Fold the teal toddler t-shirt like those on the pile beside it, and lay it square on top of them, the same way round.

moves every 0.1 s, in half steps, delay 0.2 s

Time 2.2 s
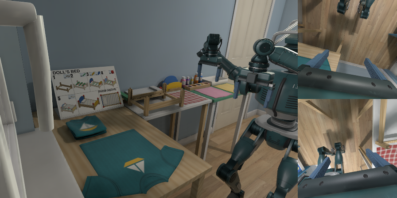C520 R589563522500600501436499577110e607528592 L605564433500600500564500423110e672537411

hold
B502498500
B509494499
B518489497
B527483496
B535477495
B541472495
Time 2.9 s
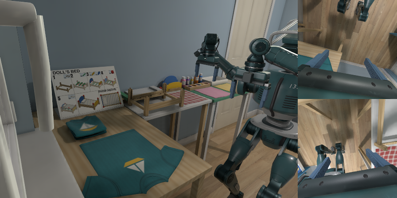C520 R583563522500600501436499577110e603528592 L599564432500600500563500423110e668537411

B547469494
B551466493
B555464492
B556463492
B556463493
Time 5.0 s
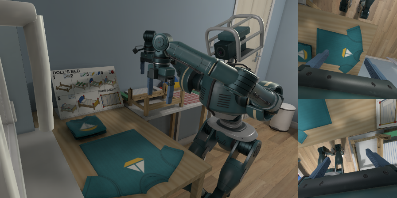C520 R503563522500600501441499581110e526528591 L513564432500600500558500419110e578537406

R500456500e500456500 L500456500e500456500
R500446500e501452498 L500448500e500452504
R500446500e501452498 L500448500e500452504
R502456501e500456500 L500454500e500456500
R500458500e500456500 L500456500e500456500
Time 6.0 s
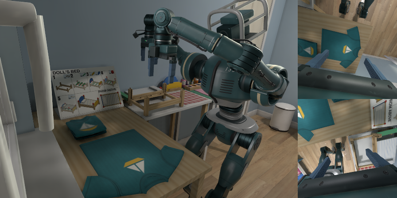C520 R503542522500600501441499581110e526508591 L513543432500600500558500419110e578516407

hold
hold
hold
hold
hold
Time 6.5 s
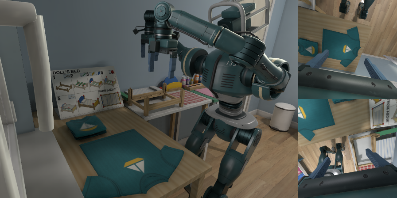C520 R503538522500600501441499581110e525504591 L513539432500600500558500419110e578512406

R497500501500502500500
R494502504498506499500
R488504508496512498500
R481508514492518499500e503518514
R477512519490524498500e505524519
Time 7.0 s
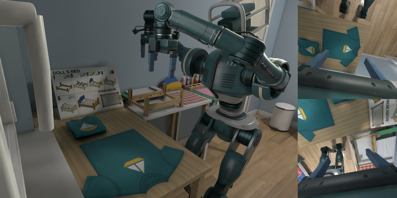C520 R502538523500600500443500582110e525504591 L513539432500600500558500419110e578512406

R471516523489530495500e504532523
R465522527490536494500e499540523
R461530527488540493500e498546525
R459538526487544490500e496554524
R458546524486546488500e495564524
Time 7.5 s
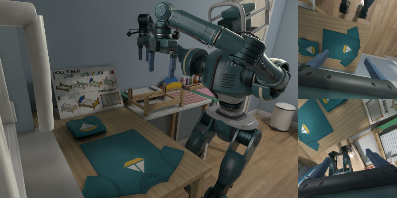C520 R495542528502600491464509593110e526512597 L513539432500600500558500419110e578512406

R457554519486548486500e491568518
R459562511487548484500e488570513
R461570501489546480500e481574503
R463578489492544477500e474574494
R466584477495542476500e473578487
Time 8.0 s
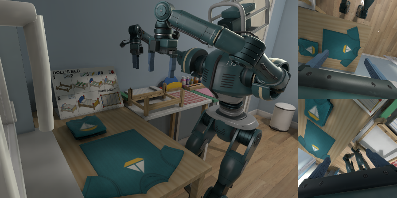C520 R483557533508596475512524596110e524528602 L513539432500600500558500419110e578512406

R472588463496540477500e467574476 Le500498500
R476586447501536477500e464570468
R480580433505532478500e458562455
R488580424508528480500e456554445
R495574418511524485500e456544439
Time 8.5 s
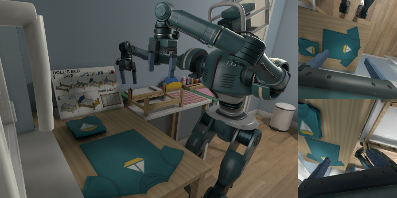C520 R475579524518593467551520584110e515548597 L513539432500600500558500419110e578512406

R499566413513522488500e455532432
R502558412516518492500e456522428
R503550415519516497500e459512427
R504540417519514501500e463504427
R503532424519512506500e467494428
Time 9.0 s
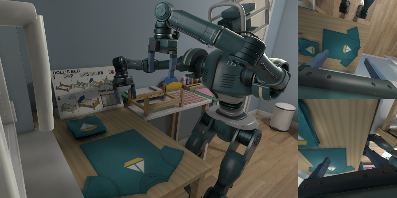C520 R474595504523593472568505573110e503559579 L513539432500600500558500419110e578512406

R502526432520512510500e472488432
R501522440518510514500e476486436
R500516448515510515500e480480442
R497510455515508515500e484478448
R496506464514508514500e487478452
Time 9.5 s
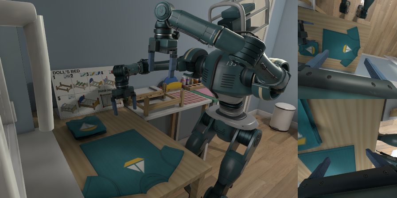C520 R475605484514598489576496564110e495558560 L513539432500600500558500419110e578512406

R495504470510506513500e491482459
R495500476508504512500e494482472
R494500482506504511500e496484479
R496500490
R500500496501500503500
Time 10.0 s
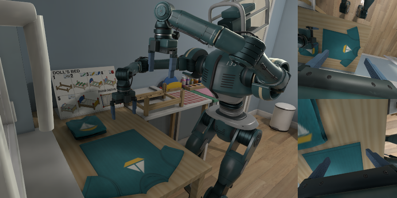C520 R473606475502600499581499559110e492552548 L513539432500600500558500419110e578512406

hold
hold
hold
L502514494500492500460e508498490
L505526489500484500460e516494483
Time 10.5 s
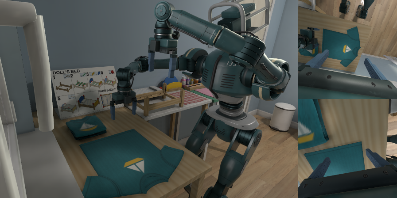C520 R473606474500600500581500559110e491551547 L513539432500600500558500419110e578512406

L506532485500480500460e518494482
L506534485500478500460e518494482
L508536486500476500463e515502480
L506538485500476500500e513508479
L507542483500474500500
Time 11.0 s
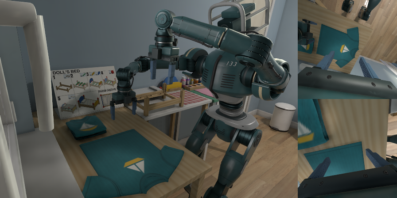C520 R473606474500600500581500559110e491551547 L514546429500600500570500429073e581511403

L507542483500472500500
L508546481500472500500
L508548480500470500500
L508550480500468500500
L508554480500466500500
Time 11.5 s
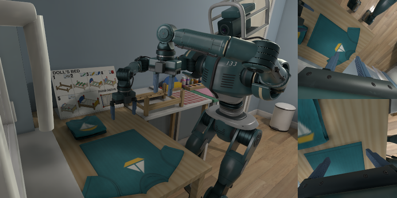C520 R473606474500600500581500559110e491551547 L516556425500600499584500446050e584514397

L509556478500466500500
L510556476500464500500
L510558476500464500500
L509558478502464501500
L512558477500464500500
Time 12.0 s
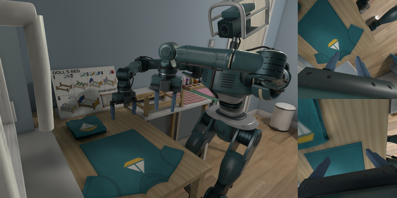C520 R473606474500600500581500559110e491551547 L518570419500600499597500475050e588520391

L510556476500464500500
L509556478500464500500
L508554480500466500500
L509552478500468500500
L508550480500470500500
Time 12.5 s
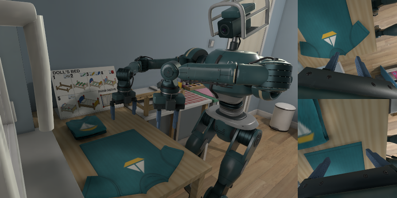C520 R473606474500600500581500559110e491551547 L520586413500600500600500508050e591526386

L508548481500470500500
L508544481500472500500
L507542483500474500500
L506540485500476500500
L506536485500476500500
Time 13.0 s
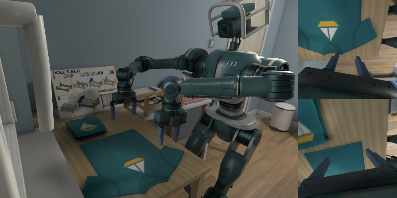C520 R473606474500600500581500559110e491551547 L523600407500600500593500538050e593532383

L506534485500478500500
L506534485500480500500
L505530487500482500500
L503518493499488502500
hold
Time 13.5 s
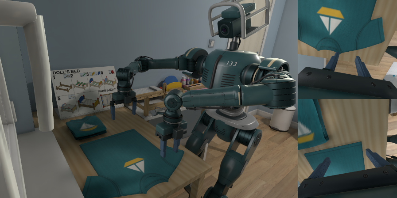C520 R473606474500600500581500559110e491551547 L524609404500600500583500556050e594537382

hold
hold
R501508498500500500460 L500504500
R501516498500500500460 L500510500
R501520498500500500460 L500516500
R500520500500500500460 L500516500
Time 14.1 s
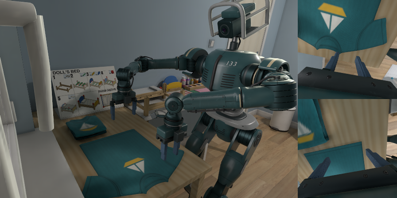C520 R473606474500600500581500559109e491551547 L525611403500600500581500559050e595538381

R501522498500500500460 L500518500
R501524498500500500468 L500520500
R501528498 L500522500
R500530500 L500522500
R501530498 L500524500
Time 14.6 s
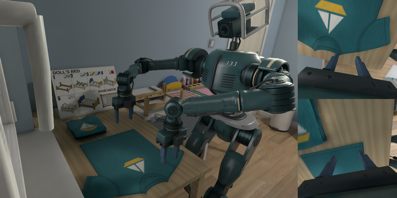C520 R473612474500600500581500559064e492554546 L525616403500600500581500559050e594540382

R501530498 L499526497
R501532498 L501526498
R501532498 L500526500
R500530500 L500524500
R500530500 L500524500
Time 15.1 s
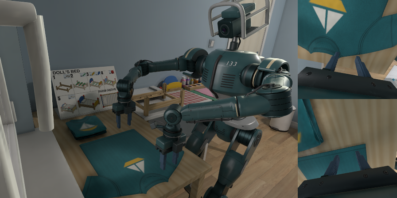C520 R473620473500600500581500559050e492557545 L525622403500600500581500559050e594544382

R500528500 L500522500
R500526500 L500522500
R500524500 L500520500
R500522500 L500518500
R500518500 L500516500
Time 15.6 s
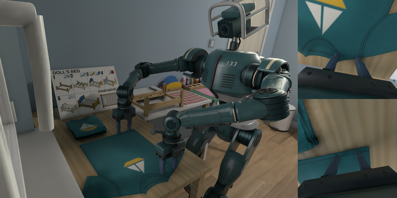C520 R473627473500600500581500559050e493560544 L524628403500600500581500559050e593547383

R500518500 L500518500
R500520500 L500518500501500498500
hold
hold
R500512500500500500497 L500512500501500498497
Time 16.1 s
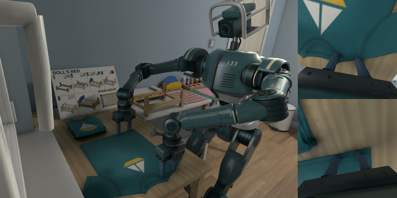C520 R473630473500600500581500559050e493561544 L524630403499600500581501559050e592548383

R500508500 L500506500
R500506500500500500497 L502504501501500498497
hold
R500506500500500500497 L502506501501500498497
hold
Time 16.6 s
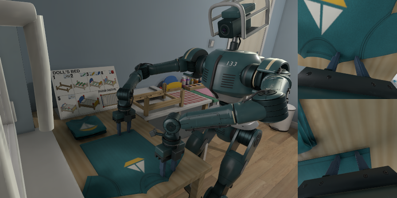C520 R473630473500600500581500559045e493561544 L524630403499600500581500559045e592548383

R502506501500500500497 L502506501501500498497
hold
R500506500500500500497 L502506501500500500497
hold
R500506500501500498497 L502504501501500498497
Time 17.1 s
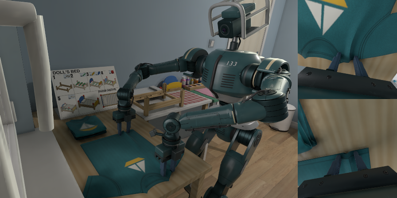C520 R473630473499600500581500559040e493561544 L524630403499600500581500559039e592548383

hold
R499506502500500500497 L502506501501500498497
hold
R501506503500500500497 L503506499501500498497
hold
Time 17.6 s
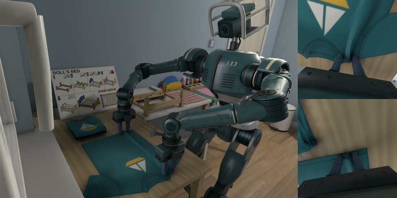C520 R473630473500600500581500559031e493561544 L524630403499600500581501559031e592548383

R500506500500500500497 L502506501499500497497
hold
R500506500501500498497 L502506501500500500497
hold
R500506500500500500497 L503506499501500498497
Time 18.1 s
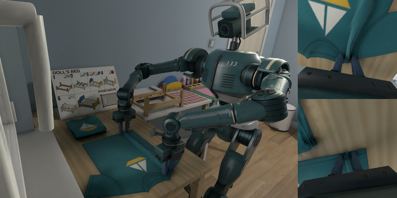C520 R473630473499600500581501559026e493561544 L524630403500600500581500559025e592548383

hold
R502506501500500500497 L502506501501500498497
hold
R501506503501500498497 L502506501501500498497
R500506500501500498491 L502506501501500498491
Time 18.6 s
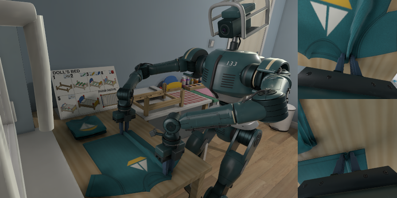C520 R473630473499600500581500559018e493561544 L524630403499600500581501559017e592548383

R500506500500500500492 L502504501501500498493
hold
hold
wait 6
R501490503 L503490499500500500500
R501476503 L503476499
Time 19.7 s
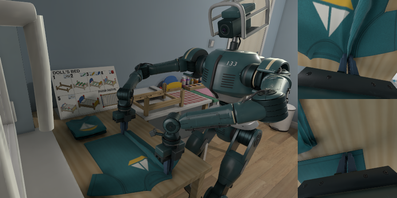C520 R473630473499600500581501559005e493561544 L524630403500600500581500559006e592548383

R500464500500500500495 L500464500500500500495
R502462501 L501462503
R502462501 L504462502
R503462503 L504462502
R503460503 L504460502
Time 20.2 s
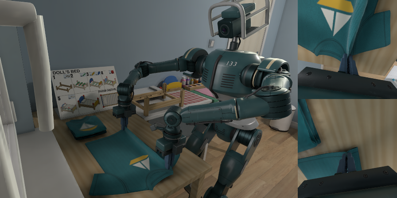C520 R474623474500600500581500559004e492559545 L525623403500600500581500559004e594545382

R503458503 L503458503
R503456503 L505456504
R507456505 L505454504
R507452505 L507452505
R508450506 L508450506e507470499
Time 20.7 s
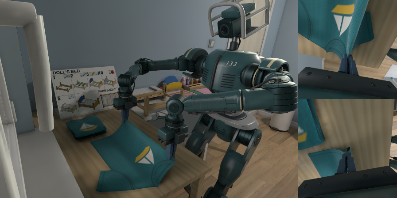C520 R474613474500600500581500559004e492554547 L526613404500600500581500559004e596540381

R512448507 L511450509e512464498
R513446510 L513448510e512468498
R514444512 L517446511
R518444514501502498500 L519444512
R520444515 L520442515
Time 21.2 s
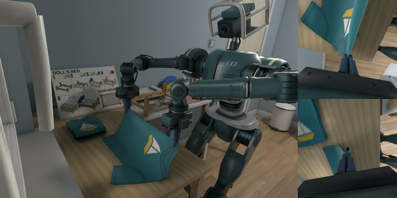C520 R477598476500600500581500559004e492549549 L529598406500600500581500559004e599532380

R520446515 L519444517
R522446515 L521444517
R525444517 L523444518
R527442520 L527444518
R528444520e504472517 L528444520
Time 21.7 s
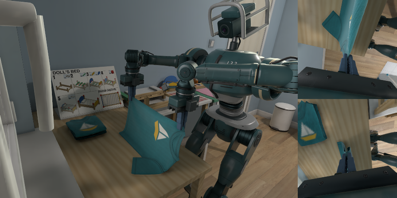C520 R483583480500600500581500558004e492544553 L534583410500600500581500559004e603525379

R530446521e505468519 L531448524
R531448524e507464520 L533448524
R533452524e510458523 L533452524
R533456524e512458524 L533456524
R533462524e511470522 L533462524
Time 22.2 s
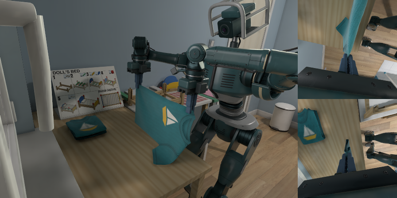C520 R491569486500600500581500558004e493536557 L542569416500600500581500559004e608518379

R533466524 L533466524
R533470524 L533470524
R533474524e509482519 L533474524
R533478524e512476522 L533476524
R533478524e512480522 L533480524
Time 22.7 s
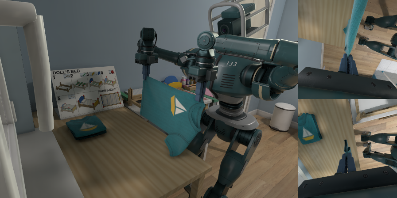C520 R499560492500600500581500558004e496529563 L550560421500600500581500559004e613513380

R533480524 L531482524
R531482524 L531482524
R530484523 L532484522e516484502
R532486522 L532486522e516484504
R532488522 L530488523e514486503
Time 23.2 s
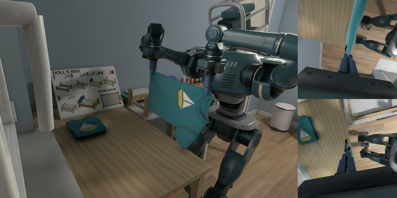C520 R509554499500600500581500558004e498525568 L560554429500600500581500559004e617510380

R530490521 L530490523
R528490522 L530490523
R527492520 L528492520
R518496514 L517496511
hold
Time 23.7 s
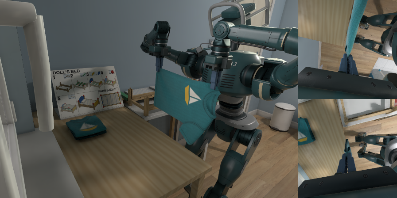C520 R516551504500600500581500558004e500524572 L567551434500600500581500559004e620506381

L500500500
hold
hold
hold
hold
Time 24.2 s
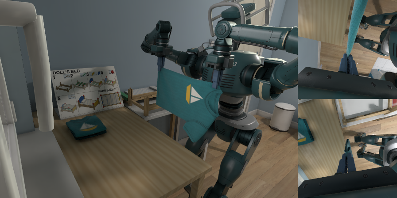C520 R518551506500600500581500558004e501524573 L570551435500600500581500559004e621506381

hold
hold
hold
hold
hold
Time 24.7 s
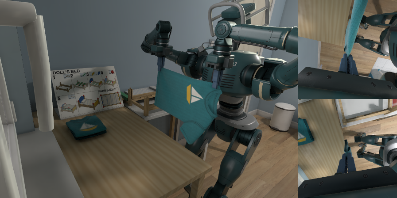C520 R518551506500600500581500558004e501524573 L570551435500600500581500559004e621506381

hold
hold
hold
hold
hold
